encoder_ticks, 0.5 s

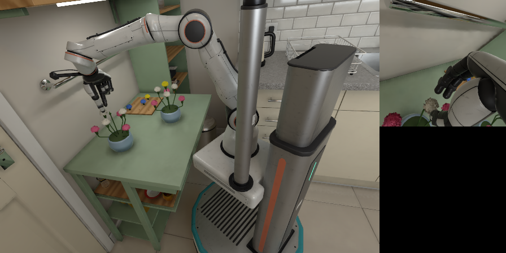R joints -44 19 82 -57 79 54, 593 367 224, -2 1 -100, 93 -37 -3, 35, tips 21 36 177, 34 92 178, 9 93 178, -14 61 80, -31 59 72. Torso joints 383. Base. Camera -313 560 633, 64 -50 -58, -67 -74 -11
1549,2270,2981,1395,2942,2667,35,21,36,177,34,92,178,9,93,178,-14,61,80,-31,59,72,383,0,0,2048

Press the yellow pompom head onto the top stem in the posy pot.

1665,2221,3035,1452,2841,2585,62,21,25,177,34,108,178,9,108,178,-14,58,90,-30,56,81,383,0,0,2048
